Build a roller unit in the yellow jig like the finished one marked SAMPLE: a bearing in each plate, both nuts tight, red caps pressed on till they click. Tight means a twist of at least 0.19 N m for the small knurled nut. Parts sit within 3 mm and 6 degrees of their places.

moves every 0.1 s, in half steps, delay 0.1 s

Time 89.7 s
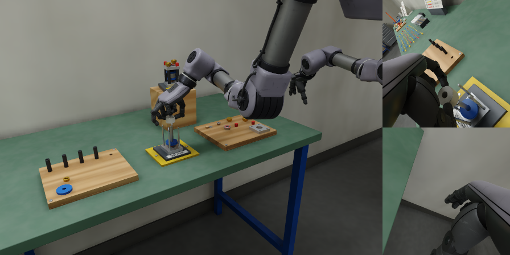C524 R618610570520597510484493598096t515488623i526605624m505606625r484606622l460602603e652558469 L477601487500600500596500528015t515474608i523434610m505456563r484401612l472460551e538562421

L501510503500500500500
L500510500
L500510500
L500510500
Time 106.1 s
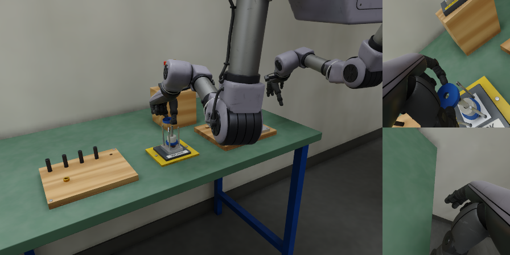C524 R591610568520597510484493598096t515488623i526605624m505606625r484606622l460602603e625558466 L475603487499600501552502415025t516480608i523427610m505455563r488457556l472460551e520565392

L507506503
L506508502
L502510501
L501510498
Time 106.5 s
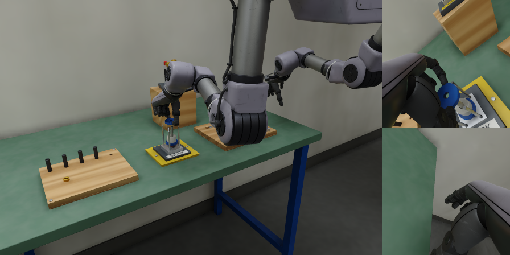C524 R591610567520597510484493598096t515488623i526605624m505606625r484606622l460602603e625558466 L477604488499600501552502415025t516480608i523427610m505455563r488457556l472460551e522565393

L501510498
L500510500
L500510500
L500510500
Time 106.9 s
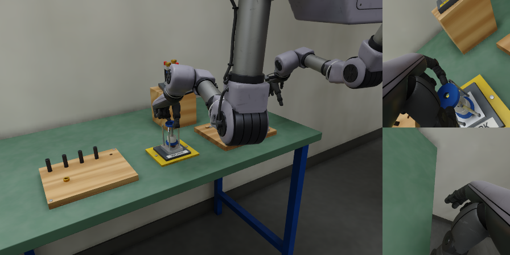C524 R591610567520597510484493598096t515488623i526605624m505606625r484606622l460602603e625558466 L477606488499600501552501415025t516480608i523427610m505455563r488457556l472460551e523565392

L498512499
L496510500
L494508500
L494508498
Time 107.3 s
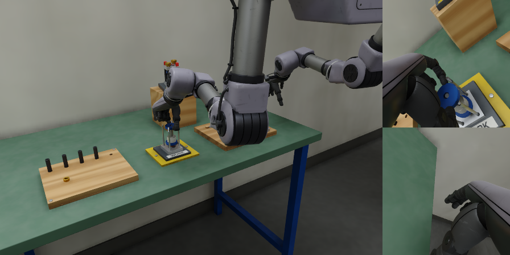C524 R591610567520597510484493598096t515488623i526605624m505606625r484606622l460602603e625558466 L477609488499600501552501415025t516480608i523427610m505455563r488457556l472460551e523565392

L496510499
L498510499
L498508499
L500504500
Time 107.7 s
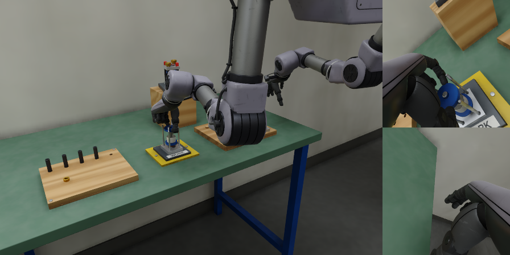C524 R591610567520597510484493598096t515488623i526605624m505606625r484606622l460602603e625558466 L476611487499600501552501414025t516480608i523427610m505455563r488457556l472460551e522565392

hold
hold
hold
Lt500497499i500503499
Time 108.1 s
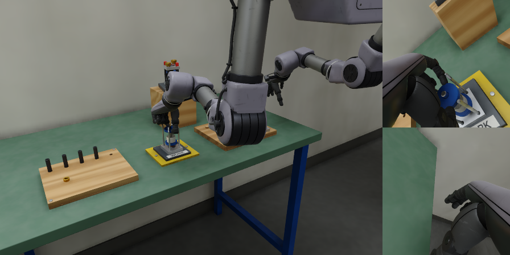C524 R591610567520597510484493598096t515488623i526605624m505606625r484606622l460602603e625558466 L476611487499600501552502415025t516480608i523427610m505455563r488457556l472460551e522565392

Lt500499500i500501500
Lt500501500i500499500
hold
Lt500501500i500499500
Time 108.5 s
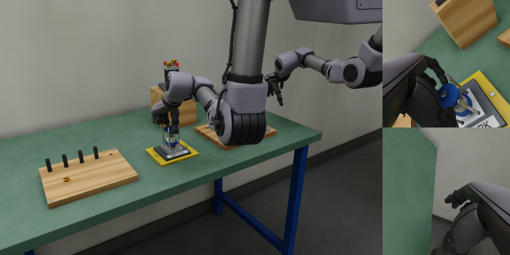C524 R591610567520597510484493598096t515488623i526605624m505606625r484606622l460602603e625558466 L476611487499600501552502415026t516482609i523426610m505455563r488457556l472460551e522565392

Lt500501500i500499500
Lt500502500i500498500
Lm500500501r500500501
L500494500m500501505r500502505l500502504
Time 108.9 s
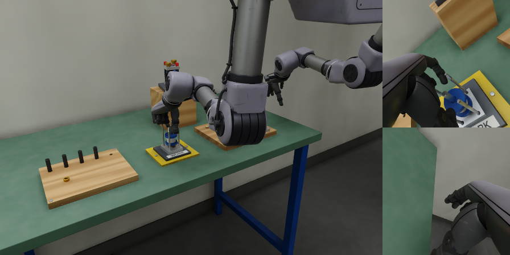C524 R591610567520597510484493598096t515488623i526605624m505606625r484606622l460602603e625558466 L476611487499600501552502415029t516483609i524424610m505455563r488457556l472460551e522565392

L500480500m500502507r500503506l500501504
L498466499t500499500i500501500m500501507r500502507l500501505
L498452499m500500506r500501505l500501504
L500444500r500500504l500501504
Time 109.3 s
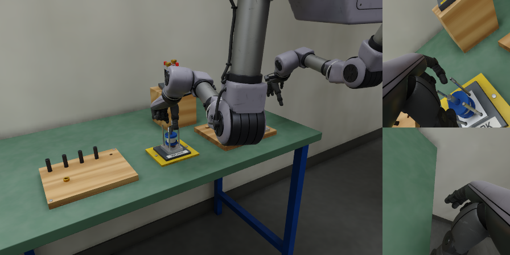C524 R591610567520597510484493598096t515488623i526605624m505606625r484606622l460602603e625558466 L476606487499600501552502415028t516484609i524424610m505457570r489460563l473461556e521565392

L500448500m500500503l500501502
L500464500
L500482500
hold
